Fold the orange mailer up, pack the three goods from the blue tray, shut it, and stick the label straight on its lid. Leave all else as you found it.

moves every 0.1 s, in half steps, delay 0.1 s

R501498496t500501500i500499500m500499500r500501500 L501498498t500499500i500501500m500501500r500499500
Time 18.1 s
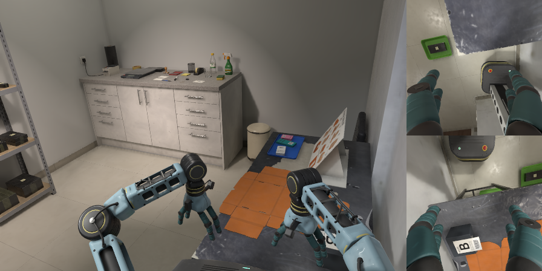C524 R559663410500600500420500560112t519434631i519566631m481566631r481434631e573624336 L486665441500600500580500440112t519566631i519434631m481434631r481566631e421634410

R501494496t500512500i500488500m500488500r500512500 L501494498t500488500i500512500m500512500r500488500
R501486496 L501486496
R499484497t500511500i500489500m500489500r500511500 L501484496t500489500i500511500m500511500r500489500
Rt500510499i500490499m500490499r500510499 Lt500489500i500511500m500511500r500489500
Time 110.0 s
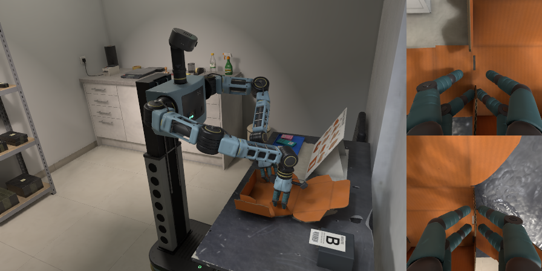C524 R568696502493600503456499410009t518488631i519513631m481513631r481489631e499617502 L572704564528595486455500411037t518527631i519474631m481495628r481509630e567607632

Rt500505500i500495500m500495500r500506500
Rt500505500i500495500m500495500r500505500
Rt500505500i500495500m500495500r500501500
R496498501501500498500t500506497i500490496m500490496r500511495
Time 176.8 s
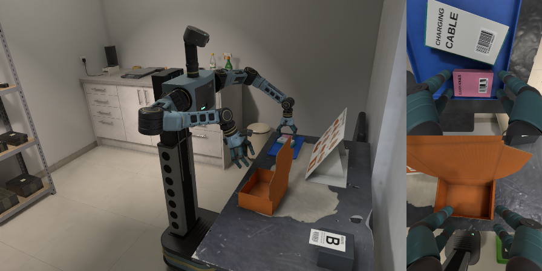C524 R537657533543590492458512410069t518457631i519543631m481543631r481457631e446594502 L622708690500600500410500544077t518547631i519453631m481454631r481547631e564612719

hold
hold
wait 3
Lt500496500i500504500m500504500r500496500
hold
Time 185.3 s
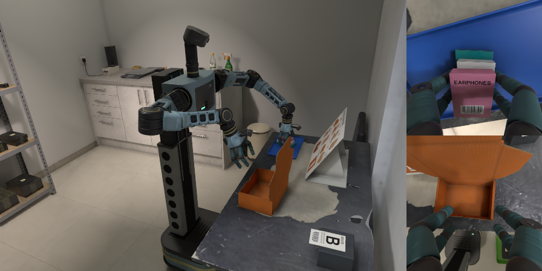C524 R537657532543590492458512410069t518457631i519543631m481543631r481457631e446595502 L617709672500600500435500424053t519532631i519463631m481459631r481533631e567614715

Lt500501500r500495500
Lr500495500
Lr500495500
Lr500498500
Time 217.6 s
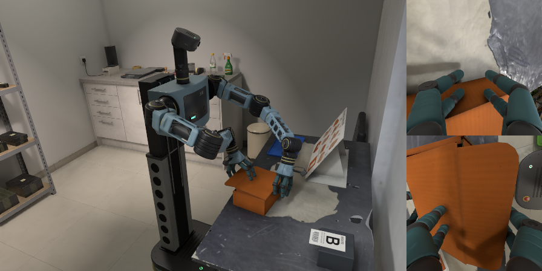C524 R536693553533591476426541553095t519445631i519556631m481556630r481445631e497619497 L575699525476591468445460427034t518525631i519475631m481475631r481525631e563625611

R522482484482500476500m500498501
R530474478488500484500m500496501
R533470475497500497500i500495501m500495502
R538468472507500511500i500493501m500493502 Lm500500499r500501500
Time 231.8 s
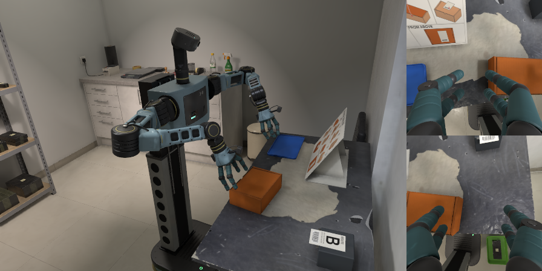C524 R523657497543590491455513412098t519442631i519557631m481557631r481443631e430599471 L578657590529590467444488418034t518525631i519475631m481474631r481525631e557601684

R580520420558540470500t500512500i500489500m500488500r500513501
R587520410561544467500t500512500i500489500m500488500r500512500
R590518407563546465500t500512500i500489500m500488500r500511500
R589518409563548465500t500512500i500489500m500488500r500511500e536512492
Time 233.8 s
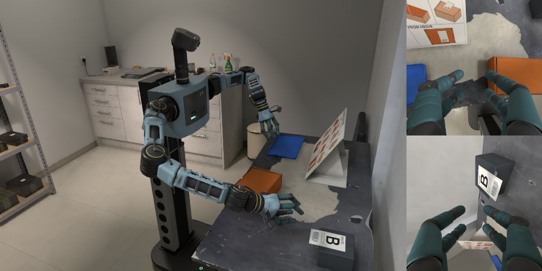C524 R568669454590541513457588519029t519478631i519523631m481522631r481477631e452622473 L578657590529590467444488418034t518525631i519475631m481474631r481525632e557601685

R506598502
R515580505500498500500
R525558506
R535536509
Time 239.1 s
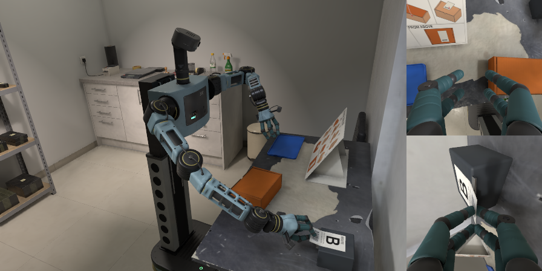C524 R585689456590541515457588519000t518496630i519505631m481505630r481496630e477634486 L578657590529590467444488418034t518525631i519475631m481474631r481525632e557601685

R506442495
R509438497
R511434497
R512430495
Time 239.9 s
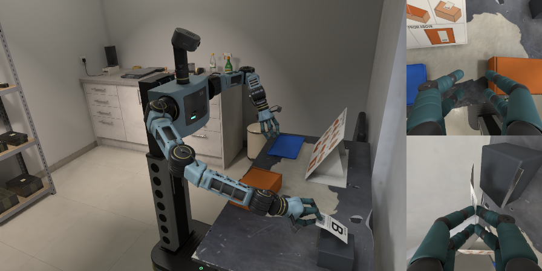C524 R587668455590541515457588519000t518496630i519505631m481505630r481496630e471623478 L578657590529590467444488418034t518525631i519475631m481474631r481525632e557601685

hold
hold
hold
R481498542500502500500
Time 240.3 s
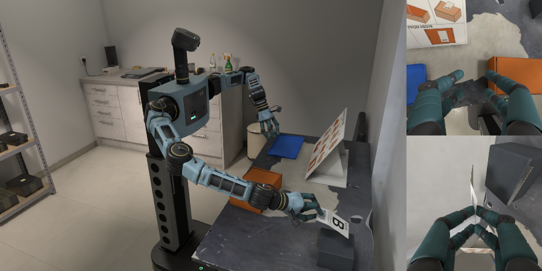C524 R587667455590541515457588519000t518496630i519505631m481505630r481496630e471622478 L578657590529590467444488418034t518525631i519475631m481474631r481525631e557601685

R461498584500506500500
R442498618500508500500t501529479
R435498633501508498500
R435500635501506498500
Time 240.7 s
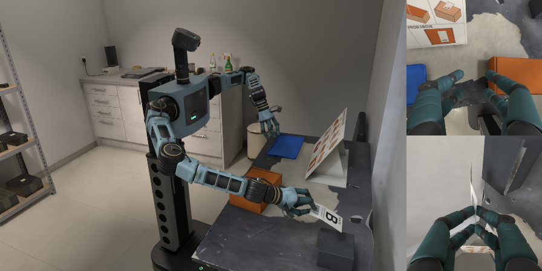C524 R582667467590541512457588520000t519496630i519505631m481505630r481496630e459617472 L578657590529590467444488418034t518525631i519475631m481474631r481525632e557601685

R437502635501506498500e476436484
R437502633502506501500
R435504633501506503500
R434504630499506502500
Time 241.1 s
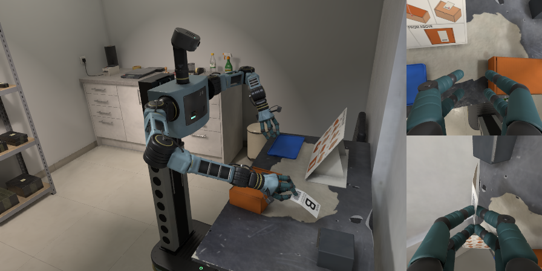C524 R572667489591540508459589522000t519496630i519505631m481505630r481496630e456607470 L578657590529590467444488418034t518525631i519475631m481474631r481525632e557601685

R434504630499506502500
R436502631500506500500
R438502631500506500500
R438502631500506500500e544518512
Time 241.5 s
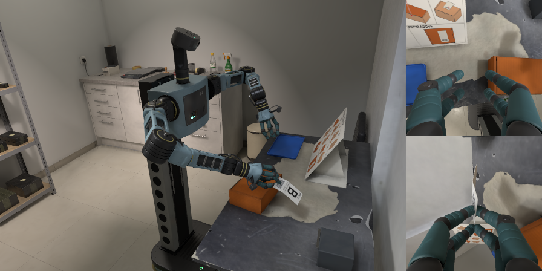C524 R561668513591540504460589524000t519496630i519505631m481505630r481496630e458606471 L578657590529590467444488418034t518525631i519475631m481474631r481525631e557601684

R438504631500508500500 L495500494
R438502630500508500500 L476500457503500499500
R438504630500508500500 L454502414505500497500
R438508625500506500500t499529480i500457459 L438502378508502496500
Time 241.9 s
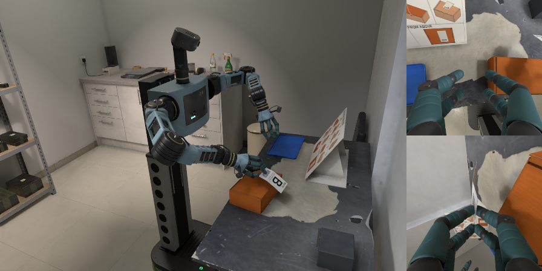C524 R552668532591541500461588525000t519496630i519505631m481505630r481496630e468612474 L576657587529590468444488418034t518525631i519475631m481474631r481525632e561600678

R441518616500506500500e581570557 L430504363510502495500e581492322
R454538588e561568553 L427502360510502495500e564490310
R465558558e539560544 L424502361510502495500e538492306
R478566529 L424500361508502494500e517496312
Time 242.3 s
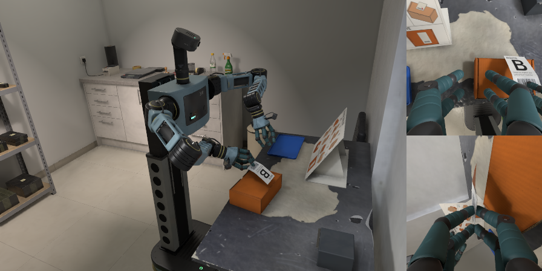C524 R544672550591541497461588526000t518496630i519505631m481505630r481496630e479623483 L566658566531591473444495418034t518525631i519475631m481474631r481525632e573599648

R485560514 L428502368508502496500e494500320
R492538506 L446500405
R495520503 L468500448503502499500
hold
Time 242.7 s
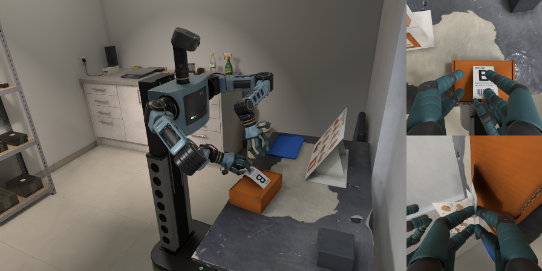C524 R541681552591540497462589526000t518496630i519505631m481505630r481496630e480628486 L555658546533592478443500418034t518525631i519475631m481474631r481525632e572599625

hold
hold
L499500502
hold
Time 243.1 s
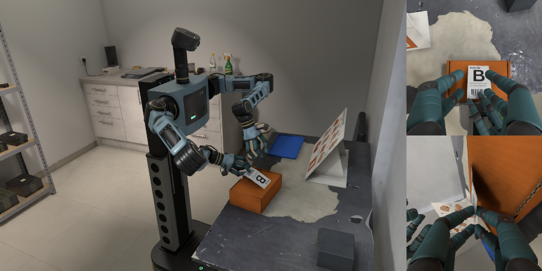C524 R541682552591541497461588526000t518496630i519505631m481505630r481496630e480628485 L554658545533592477443500418034t518525631i519475631m481474631r481525632e572599624

hold
R498500499 L499500502
R500500500
hold
L500500500
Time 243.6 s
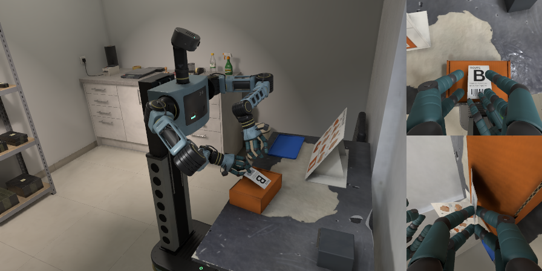C524 R541682552591541497461588526000t518496630i519505631m481505630r481496630e480628485 L554659545533592477442500418034t518525631i519475631m481474631r481525632e572599625

hold
hold
hold
Rt500524485i500461466m500466472r500536470 L509540484505500506500
R498500499t500519489i499467475m500472480r500529478 L523582465507500511500
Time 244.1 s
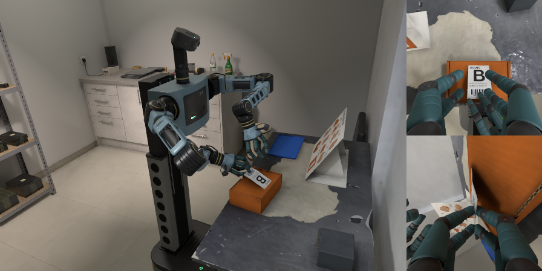C524 R541682552591541497461588526000t518496630i519505631m481505630r481496630e480628485 L555660545533592477442500418034t518525631i519475631m481474631r481525632e572599624

R496500499t500514493i499473482m500479486r500523485 L533618449512500516500
Rt500512495i499477486m500483490r500519489 L536626446511500518500
R499500497t500510496i499480488m500485492r500516491 L531614455510500516500
R500502500t500509496i499482490m500487493r500514492 L523596467505500510500
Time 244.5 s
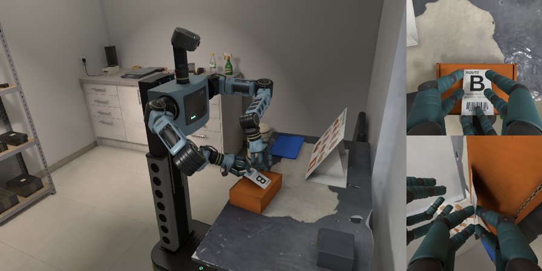C524 R541682552591541497461588526000t518495631i519505631m481506630r481496630e480628485 L560677537525596484443501418034t518525631i519475631m481474631r481525632e569609616

R502502501t500508497i499484491m500488494r500512493 L512574483503500505500
R502502501i499485492m500489495r500511494 L504558493
Rt500507497i499486492m500490495 L501536498
R500500500t500507497i499486493m500491496r500510495
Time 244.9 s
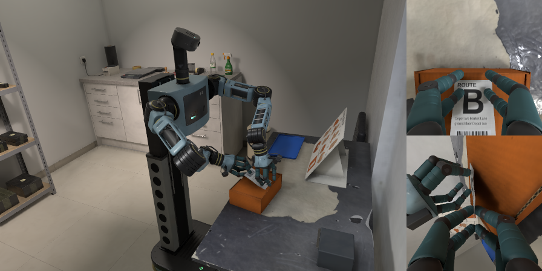C524 R542682551591541497461588526000t519494631i519506631m481507630r481495630e480628485 L562689534521597486443500418034t518525631i519475631m481474631r481525631e567615613

Ri499486493 Lr500501500
Ri499486493r500509496 Lm500501501
Ri499486493m500492496
Rt500506498i499487493 Lm500501501
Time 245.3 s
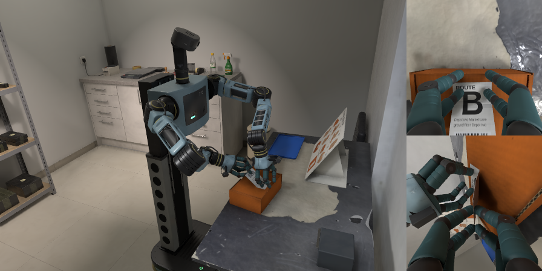C524 R542683551591541497461588526000t519494631i519506631m481507630r481495631e480628485 L562689534521597486443500418034t518525631i519475631m481474631r481525630e567615613

Rt500503499i500493497m500496498r500505498 Lm500501501r500501501
R497496501t500500499i500501500m500499500r500500499
Rt500498500i500502500m500502500r500498500
R499494502t500496500i500504500m500504500r500496500 Lm500501501
R499494502t500489500i500510499m500510500r500491500 Lr500501501
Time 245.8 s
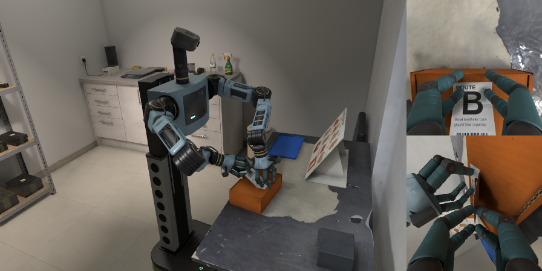C524 R542682551591541497461588526000t519493631i519509632m481508631r481493631e480628485 L562689534521597486443500418034t518525631i519475631m481474631r481525631e567615613

R499494502i500510498m500507500r500491500
R499494502t500494499i500509498
R499494502m500502500r500496500
R494494505
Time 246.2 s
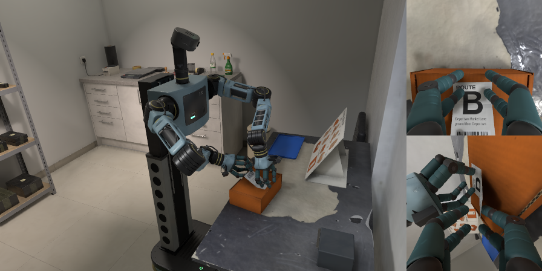C524 R542681551591541497462589526022t519483631i519521631m481516631r481485631e480627485 L562689534521597486443500418034t518525631i519475631m481474631r481525631e567615613

R487496508i500499499
R482498511i500497499 Lr500502502
R479498514i500495498
R478498516i500493498 L501510503m500501501
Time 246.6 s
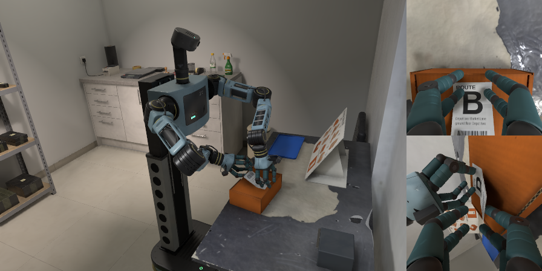C524 R541681552591540497462589526024t519483631i519524632m481516631r481484631e479628485 L562689534520597486442500418034t518525631i519475631m481475631r481525631e567615613

R481498515i500492498
R481500515i500492498
R478500516
R468500521i500493498 Lm500498501r500503501
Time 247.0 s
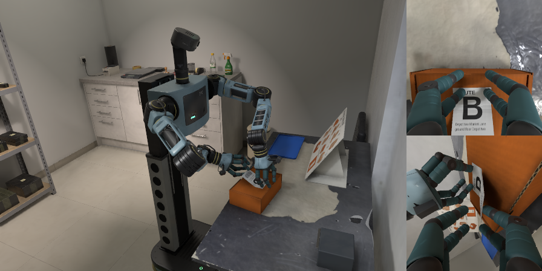C524 R538681554592540497462589526020t519483631i519520631m481516631r481484631e480630486 L562689534520597486442500418034t518525631i519475631m481477631r481525631e567615613

R463498526i500493498
R458500529i500495499
R457500531i500500501 Lm500498500
R463502526i500503501e506520514 Lm500497500
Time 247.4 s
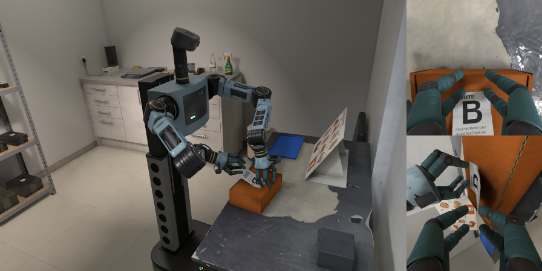C524 R532681558591541497462588526014t519483631i519513630m481516631r481484631e480633488 L562689534521597485443500418034t518525631i519475631m481476631r481525631e567615613

R476500518i500503501 Lr500503501
Lm500497500
Lm500496500
hold
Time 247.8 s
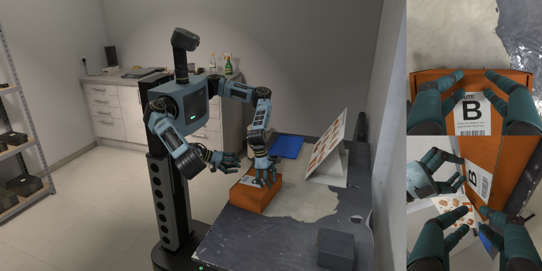C524 R529681560591541497462588526017t519483631i519516631m481516631r481484631e480635490 L562689534520597485443499418034t518525631i519475631m481476631r481525631e567615613

Lr500504501
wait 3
R501502503 Lm500497501
hold
Lr500504502
hold
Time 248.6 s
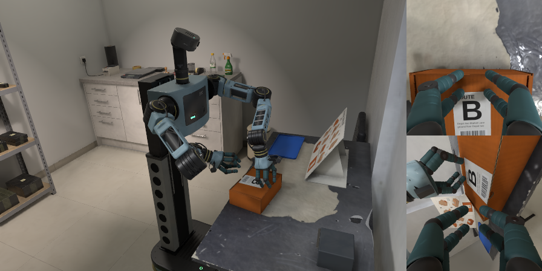C524 R529682561591541497462588526017t519483631i519516631m481516631r481484631e480635490 L562689534520597485443499418034t518525631i519475631m481474631r481525631e567615613

hold
L500494506r500505502
L497482510
L487482515501498498500m500499501
L477490520501496498500m500502500r500500499
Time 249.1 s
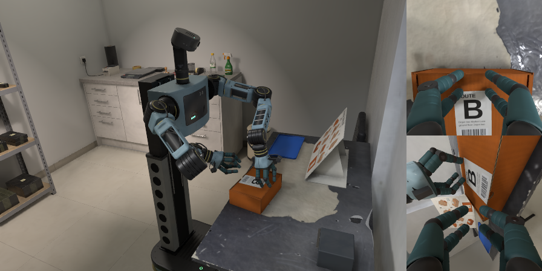C524 R529682560591541497461588526017t519483631i519516631m481516631r481484631e481635490 L561688535521597485443500418034t518525631i519475631m481472632r481529633e567614614

R497498501 L478508518r500497499
L486520512
L494520505
hold
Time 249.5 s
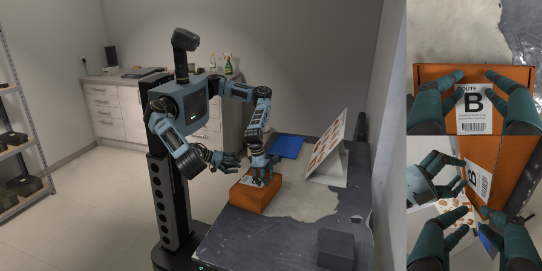C524 R529682561591541497461588526017t519483631i519516631m481516631r481484631e480635490 L559689537522597486444500417034t518525631i519475631m481474631r481526631e567615615

L503508499r500499500
L508508494500502500500
L513508492500504500500r500499500
L516508490500506500500m500502500
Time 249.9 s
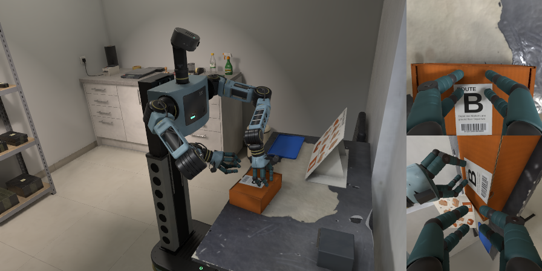C524 R529682561591541497462588526017t519483631i519516631m481516631r481484631e480635490 L560689536521597486443500418034t518525631i519475631m481474631r481525631e567615615

L516508488
L516508490499506497500
L513508492
hold
